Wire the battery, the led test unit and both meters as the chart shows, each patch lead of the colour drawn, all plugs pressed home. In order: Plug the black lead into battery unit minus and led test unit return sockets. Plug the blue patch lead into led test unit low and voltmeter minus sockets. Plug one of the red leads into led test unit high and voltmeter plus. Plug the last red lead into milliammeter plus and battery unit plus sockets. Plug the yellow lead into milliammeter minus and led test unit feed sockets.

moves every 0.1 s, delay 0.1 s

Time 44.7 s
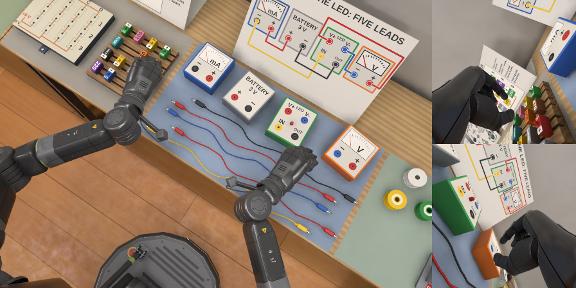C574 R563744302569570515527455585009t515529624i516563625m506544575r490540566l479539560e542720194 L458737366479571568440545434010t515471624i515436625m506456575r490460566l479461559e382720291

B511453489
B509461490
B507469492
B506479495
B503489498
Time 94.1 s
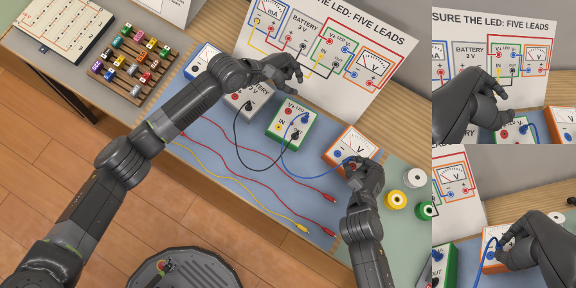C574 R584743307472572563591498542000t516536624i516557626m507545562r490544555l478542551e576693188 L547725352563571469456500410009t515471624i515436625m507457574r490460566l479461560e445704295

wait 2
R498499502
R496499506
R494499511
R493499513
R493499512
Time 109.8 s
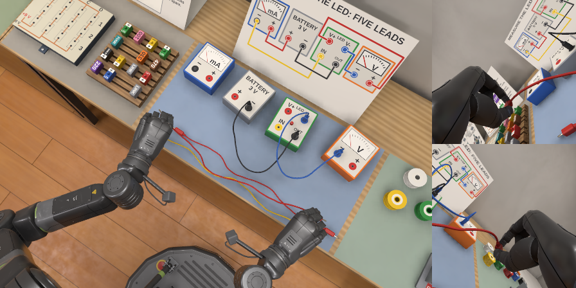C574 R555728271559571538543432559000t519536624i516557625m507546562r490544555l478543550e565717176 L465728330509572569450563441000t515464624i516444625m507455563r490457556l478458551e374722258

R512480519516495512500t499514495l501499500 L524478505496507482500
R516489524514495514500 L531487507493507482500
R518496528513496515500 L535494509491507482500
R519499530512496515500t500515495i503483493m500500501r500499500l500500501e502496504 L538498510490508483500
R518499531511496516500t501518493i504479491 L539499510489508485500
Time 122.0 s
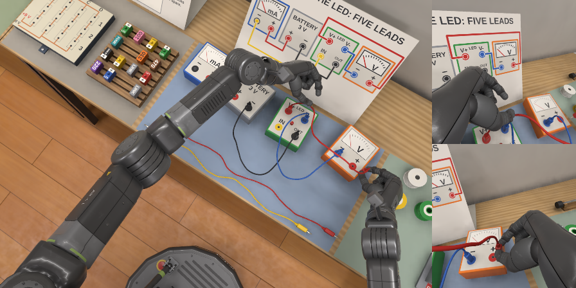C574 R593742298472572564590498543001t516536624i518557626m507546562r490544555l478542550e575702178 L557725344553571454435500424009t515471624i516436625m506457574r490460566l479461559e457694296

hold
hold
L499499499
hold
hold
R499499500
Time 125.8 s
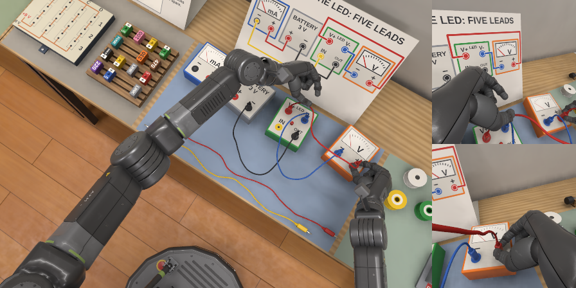C574 R590749305473572565590495543000t520536624i516556625m507546563r489544556l478542551e570705186 L557725344553571454435500424009t515471624i516436625m506457574r490460566l479461559e457694295

R498516497
R498516497498501499500
R499517497498501499500
hold
R499513498
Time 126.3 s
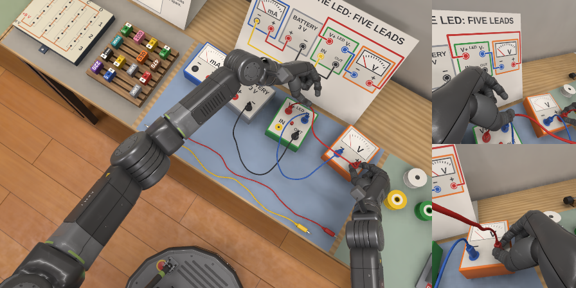C574 R590751304475572565590492543000t521537624i516556625m507546563r489544556l478542551e569707185 L557725344553571454435500424009t515471624i516436625m506457574r490460566l479461559e458694295

hold
hold
R499509499497500502500t498520492i504479491
R499505500496500504500t500505498i501495498
R499501501496500505500t500499500i500501500
R499497501497500504500t500499500i500501500
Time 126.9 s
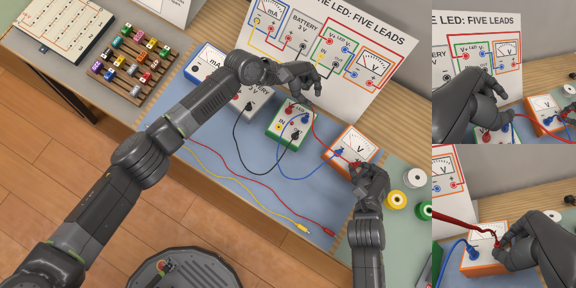C574 R590751305473572563590497543002t522535624i516558625m507546563r489544556l478542551e570705186 L557725344553571454435500424009t515471624i516436625m506457574r490460566l479461559e458694295

R499495500498500503500t499499500i500501500
R499494499t499498500i499502500
Rt498496500i499505500m500500502r500499502l500499501
Rt496496500m500498507r500498506l500500503
Rt495497501m500499504r500499504l501499503
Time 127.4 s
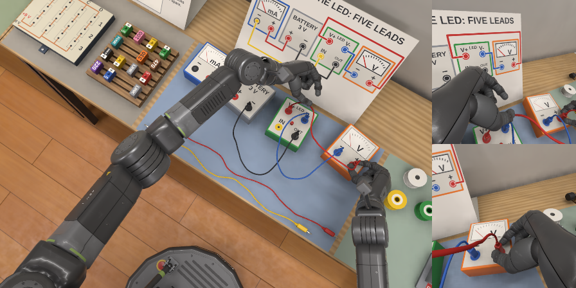C574 R590750305471573562590500543008t520531624i515563625m507545566r490542559l478541552e570704187 L557725344553571454435500424009t515471624i516436625m506457574r490460566l479461559e457694295

Rm499498505r501497504l501498506
Rt498500500m499499504r501498503
Rt499500500m500499504r500498503l500500503
Rt499500500r500501503l500500502
Rm500500502r500500502
hold
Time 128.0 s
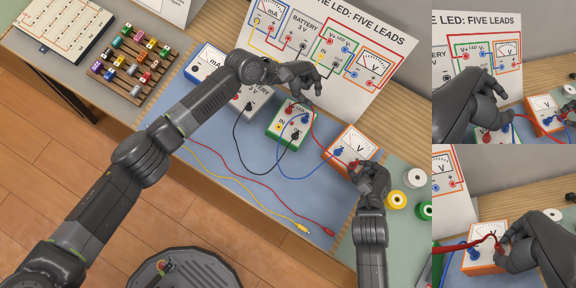C574 R590750305471573562590500543009t516529625i515564626m507543573r490540565l478539559e570704187 L557725344553571454435500424009t515471624i516436625m506457574r490460566l479461559e457694295

R500498498m500501502r500500501 L498499499501500499500
R500496497m500501501l501500500 L494500498502499498500
R502491493 L487501498505497497500
R504484488 L479502496508494495500
R505476483501500499500 L471502494511493493500
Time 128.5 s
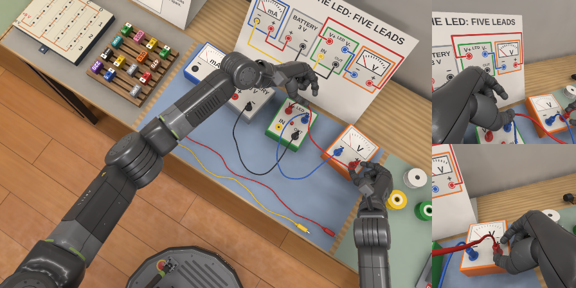C574 R591747303471573562590500543010t515529625i515564626m507543574r490540566l479539559e572703184 L553726344558572460438507422009t515471624i516436625m506457574r490460566l479461559e448701296

R505473479502501496500 L466502492514492492500
R502477478503501493500e510498475 L463501491516491493500
R496486479504502489500e504506477 L464500490517491494500
R492494482504503485500 L464500490517491495500
R489499484504503482500 L465500491518491496500
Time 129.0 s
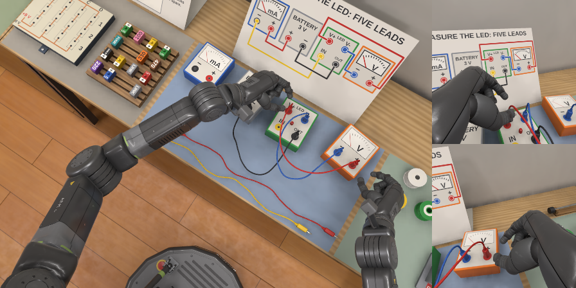C574 R592739293483573566590485540010t515529625i515564626m507543574r490540566l479539559e575705172 L536727341569572489452534419009t515471624i516436625m506457574r490460566l479461559e423716291

R488501486503503480500 L465501491518491499500
R487502486502503480500 L465501491518491501500
R487503486500504480500 L465501492518490502500
R487503487499504480500 L465501492517490504500
R487502487497503480500e492511496 L465501492517490506500
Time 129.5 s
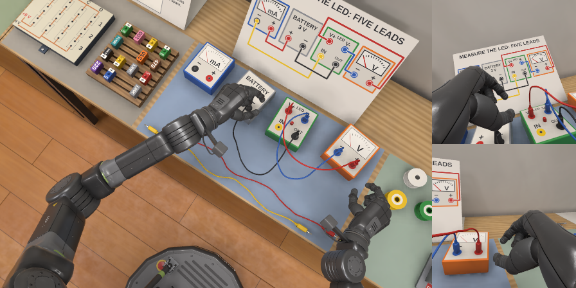C574 R587740286512573568582455534010t515529625i515564626m507543574r490540566l479539559e570715166 L519728338567571522463557426009t515471624i516436625m506457574r490460566l479461559e410729276

R487502487495503480500e495507497 L465501493517490508500
R488502487493504481500 L466502493516490509500
R487503487492504481500 L466501493515490511500
R488503487490504482500 L467501493514490512500e484507478
R488503487488503483500 L466501493513490513500e484505480
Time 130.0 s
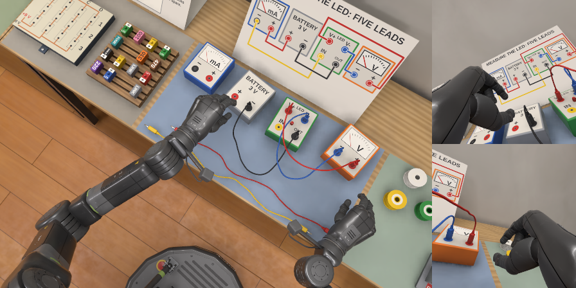C574 R582741280539572558566435537010t515529625i515564626m507543574r490540566l479539559e567718166 L502728336549571550464569437009t515471624i516436625m506457574r490460566l479461559e403735262

R488503488487504485500 L466502493511490514500
R488503488486504486500 L467501493509490515500
R488503488485504487500 L468501494508490516500
R489503488483504488500e499499509 L468501495507490517500
R489502489482504489500 L469504495505490518500
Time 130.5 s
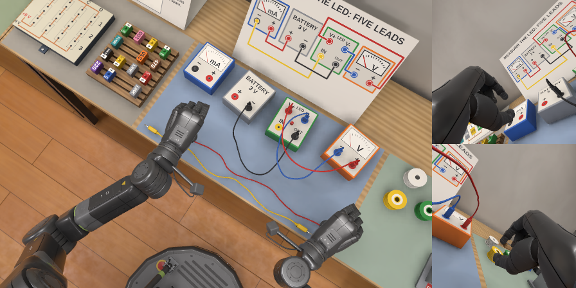C574 R577743273559572537552431550010t515529625i515564626m507543574r490540566l479539559e565719169 L484729333521571567457568441009t515471624i516436625m506457574r490460566l479461559e396736255

R490502489481504491500 L473508495503491518500
R490504489481504493500 L479514496502491518500
R490503489480504494500 L486522497500490518500
R490503490481503496500 L491527498499490517500
R492503490482503498500 L494528499497491516500
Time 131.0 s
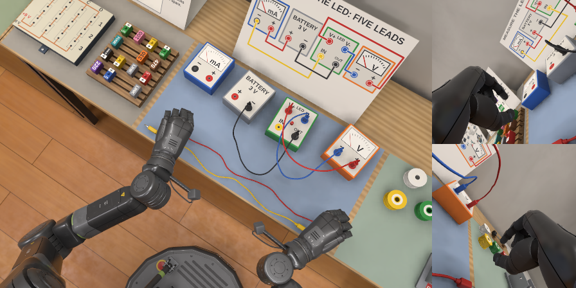C574 R573745267570571510548443567010t515529625i515564626m507543574r490540566l479539559e564719174 L473737332489571570448555435009t515471624i516436625m506457574r490460566l479461559e396737252

R493502492485503499500 L496524499497493513500e512504500
R496502494489503499500 L498517500498495509500
R498501497494501500500 L499510499499497506500
R499500498497500500500
R500499499 L500500499
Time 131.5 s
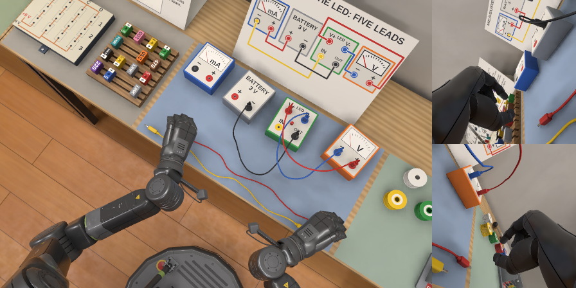C574 R571746264571571496549455574010t515529625i515564626m507543574r490540566l479539559e563719177 L471745332473570566446545429009t515471624i516436625m506457574r490460566l479461559e400739252

hold
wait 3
R501500500 L500499500
Re502497502 L500500501
hold
R501499499
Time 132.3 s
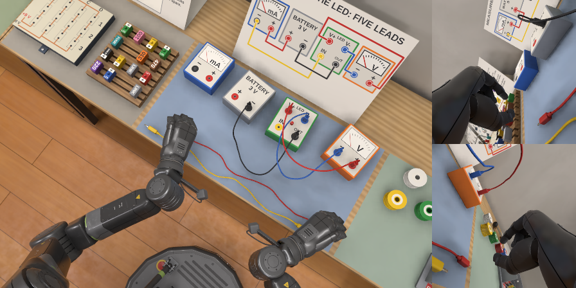C574 R571746264571570496549454574010t515529625i515564626m507543574r490540566l479539559e563718178 L471746332473570566446545429009t515471624i516436625m506457574r490460566l479461559e400738252

hold
hold
R500502500498501501500 L501501499499500502500
R500504500495501501500 L501503499497499504500
R500508501490501502500 L502507500495498509500
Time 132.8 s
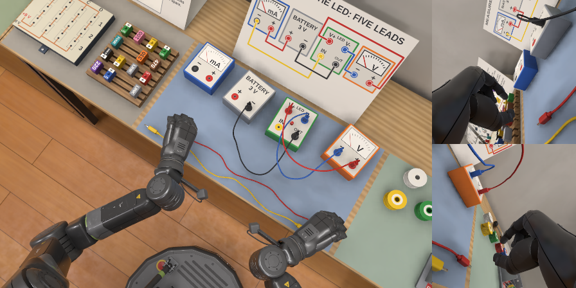C574 R571747264570571494550457575010t515529625i515564626m507543574r490540566l479539559e563718179 L471746332471571565445543428009t515471624i516436625m506457574r490460566l479461559e401739252

R501511502486501502500 L502511501493497513500
R501514503483502504500 L503514501491497515500
R501516503482502506500 L503517501489496515500
R501516503482502507500 L503517502487496515500
R501517502483501508500 L503517501487497513500
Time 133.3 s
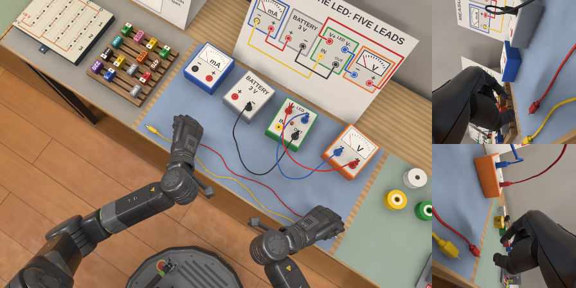C574 R571754264565571472554483582010t515529625i515564626m507543574r490540566l479539559e560718186 L471754332451571551442517420009t515471624i516436625m506457574r490460566l479461559e411739257

R501519501487501507500 L502518501489498510500
R501522501490501506500 L501521500491498507500
R501521500e495501506 L500521500495499504500
R500519499 L500519499498499502500
R500512499500500500500 L500512499
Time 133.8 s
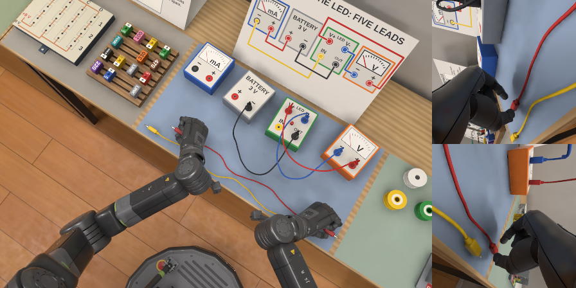C574 R571764265559571461556499583010t515529625i515564626m507543574r490540566l479539559e557718190 L472764333442570540443500418009t515471624i516436625m506457574r490460566l479461559e417739258

R499507499 L500506499500500500500
L500501499
R500501499
hold
Li499500500
hold
R500500499t501506500i501494500 L499499499t500496500i500504500
R500499498 L499498498
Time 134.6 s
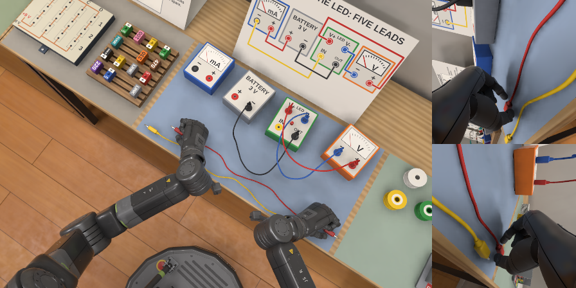C574 R571765265559570460556499583010t514529625i515564626m507543574r490540566l479539559e556719190 L472766332442571540443500418009t515470624i515436625m506457574r490460566l479461559e417739258

R500498498t501506500i501493500 L499497498t500496500i500504500
Rt500505500i501493500 Lt500496500i500504500
R500497498t500501500i500496500 L500496499t500496500i500504500
R500494499t501511496i502488495m500500499r500500499l500500499 L500494499t500496500
R499489498501500500500t503521491i504479490m500500497r500500497l500500497 L499489498501500499500t501489496i502511496m500500499r500500499l500500499e497498504
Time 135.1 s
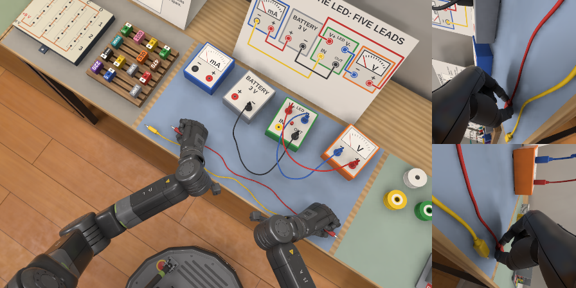C574 R571765264559570460556500583001t515534625i516558627m507543574r490540566l479539559e556719190 L471765332442571540443500418002t515465625i516441626m506457574r490460566l479461559e417739258

R497482496503500499500t502517493i503485493 L498483495502500498500t502478491i504523490m500500497r500500497l500500497
R493478493506499496500t502516494i503486494m500500497r500500497l501500497 L497477491504501497500t504469484i506531483
R489474490510499494500m500500497r500500497 L496474486507501495500t504470485m500500497r500500497l501500497
R486472488514499493500t502514495m500500497r500500497l500501498 L496471483509502492500t507470486i503531483m500500497r500500497
R487469489517499493500m500500497r500500497l500500498 L497469483511502490500m500500497l501499498
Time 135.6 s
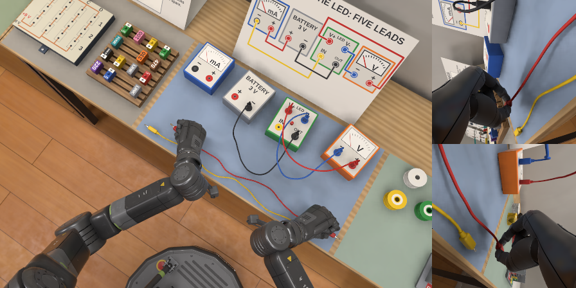C574 R568756262563571468555488583000t515536624i517558625m507544569r490540561l479540555e559719185 L470756329446571546443509419000t511462623i517443625m506456570r490460562l479460556e411740256

R489468492519499493500t502518494i502482493m500500497r500500497l500500498 L498467487511502489500t510470485m500500497r500500497l500500498
R491467496520499494500t503521492i503479491m500500497l500501498e507497491 L501466491510502488500
R493466499520500495500t504524490i503476489m500500497r500501498l500501498 L503466493509502487500m500500497r500499497l500500498
R494465501520499497500t504522491i505477490m500500497 L504466494509502487500
R498468500519499499500t503519493i504480492m500501498r499501499l500501499 L507468496508502486500t509469485m500500497l500499498
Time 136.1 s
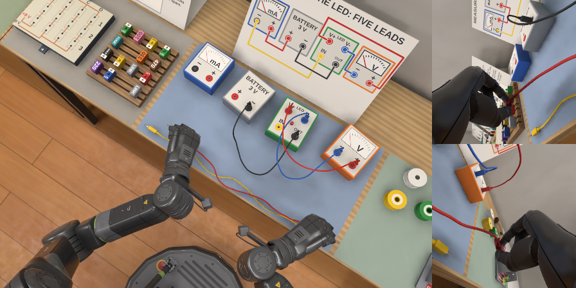C574 R563740261570571493551457574000t515536624i516557625m507544565r491540558l479541552e562718180 L471740324463571560444534424000t513463623i516443625m507456566r490460558l479460553e406740252

R502471500518499500500t502514495i502485494m500501498r499501499l500501499 L512470498507502485500e502500501
R508476501517499501500 L520476499506502484500i506530484m500499498r499499499l500499499e509501502
R515481502516499502500t503514495i500485494r500502499 L529480502506503483500
R520486502515499503500t503515495 L535485504505503482500
R522488501515499503500 L539487505503503481500r500498499
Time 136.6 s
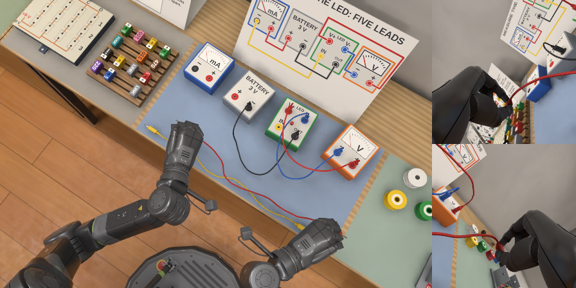C574 R567728262569571515551438559000t515536624i516557625m507545562r490542556l478542551e566717174 L481727324484571569453556432000t516463624i516443625m507455563r490458557l478459551e411741252

R523489501514499504500e511493483 L539489505501503480500
R523488502514499505500e510492484 L539489506500503480500
R522488503513499505500e509493485 L537489506499502481500
R521490502512499506500e507495486 L535489506498502483500e522497511
R517492501510500505500 L528491505498502486500e514495516
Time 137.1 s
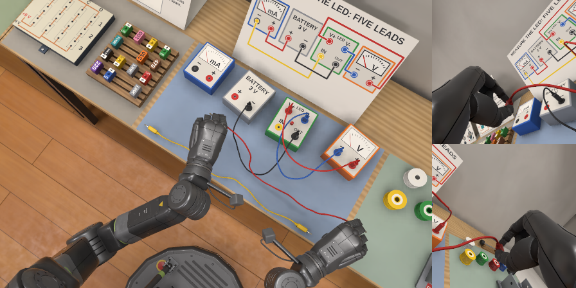C574 R577722264563571533555430545000t515536624i516557625m507545562r490543556l478542551e571714166 L501722327510571570471569433000t517463624i516443625m507455563r490457556l478459551e424741253

R512493501507500504500 L519493504498502490500e508495512
R506496501504500502500 L511496501499501493500e506498504
L505498500e503500500
L501499499500501499500
L499499500
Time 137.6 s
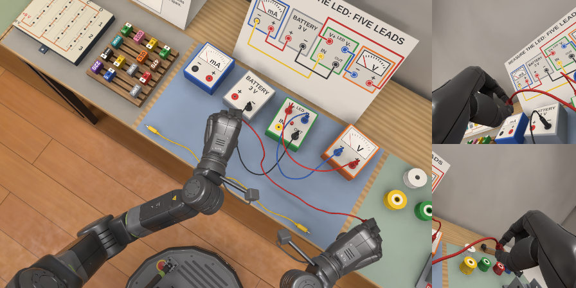C574 R582721265559571539559429539000t515536624i516557625m507545562r490543556l478542551e572713164 L509720328521570568479571433000t517463624i516443625m507455563r490457556l478459551e427740256

hold
hold
Lt504469485l500499500
R499498500
R498498500 L498499500
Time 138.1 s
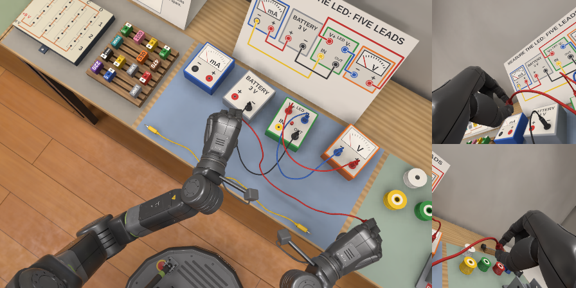C574 R582721265559571539559429539000t515536624i516557625m507545562r490543556l478542551e572713164 L509720329521571568479571433000t516463624i516443625m507455563r490457556l478458551e427740257

hold
hold
hold
B500501500
B499505500
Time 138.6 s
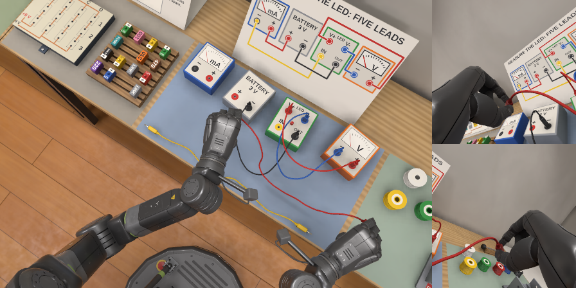C574 R582720265559571539559429539000t515536624i516557625m507545562r490543556l478542551e571713164 L508720329521570568479571433000t516463624i516443625m507455563r490457556l478458551e426740257

Rt504515495i502486495 B497513500
B495523500
B493533500
B491542500
B489549500
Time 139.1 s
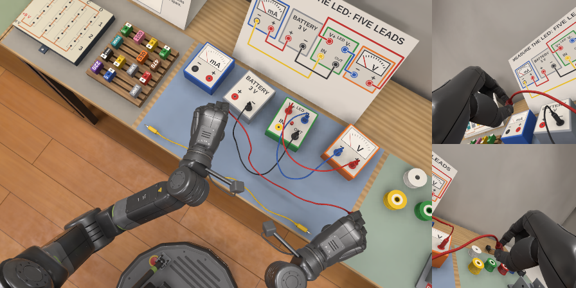C574 R569720272559571539559429539000t517536624i516558625m507545562r490543556l478542551e559713172 L496720335521571568479571433000t516463624i516443625m507455563r490457556l478458551e414740264

B487555500
B486559500
L500499498 B486564500
B486566500
Lt503469485 B485568500
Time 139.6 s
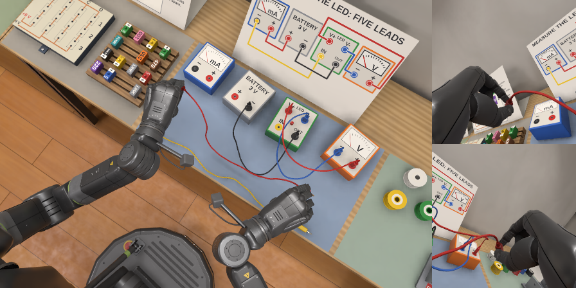C574 R540720287559571539559429539000t517536624i516558625m507545562r490543556l478542551e530713187 L467720351521570568479571433000t516463624i516443625m507455563r490457556l478458551e385740279

Rt501515495i503485494 B485567500
B486565500
B487560500
B487556500
B488550500
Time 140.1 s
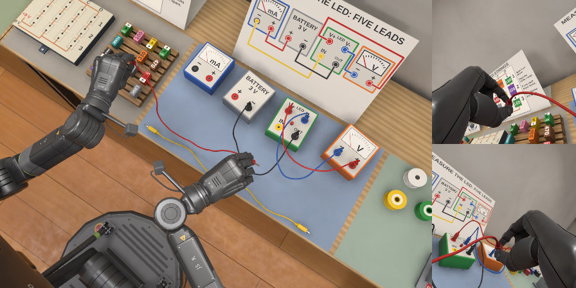C574 R510720304559570539559429539000t516536624i517557625m507545562r490543556l478542551e500713203 L436720368521571568479571433000t515463624i516443625m507455563r490457556l478458551e355740295

B490543500
L501499499500499500500 B493534500
B495525500
B496516500
hold
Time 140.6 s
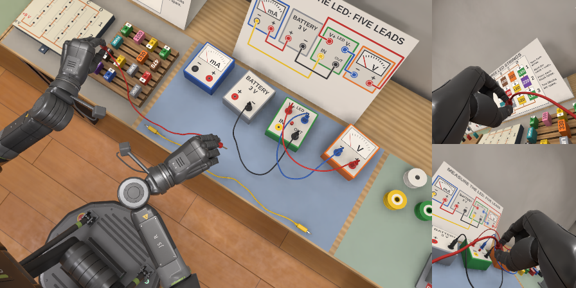C574 R494720312559570539559429539000t516536624i517557625m507545562r490543556l478542551e485713211 L421720376521571568479571432000t515463624i516443625m507455563r490457556l478458551e340740303

L501498498
hold
hold
hold
hold
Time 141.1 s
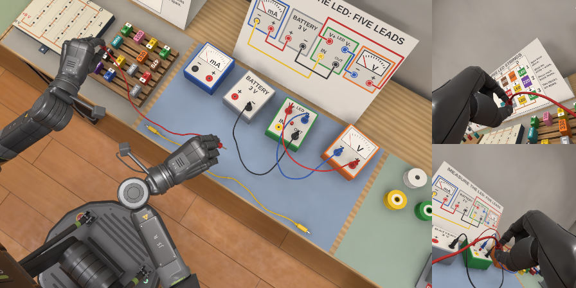C574 R495720312559571539559429539000t516536624i517557625m507545562r490543556l478542551e484713211 L422720375520571568479571433000t515463624i516443625m507455563r490457556l478458551e340740303

hold
hold
hold
R502499500501499501500 L504500499499500498500e501499502
R505498502503498502500 L508501499498501495500e502498505
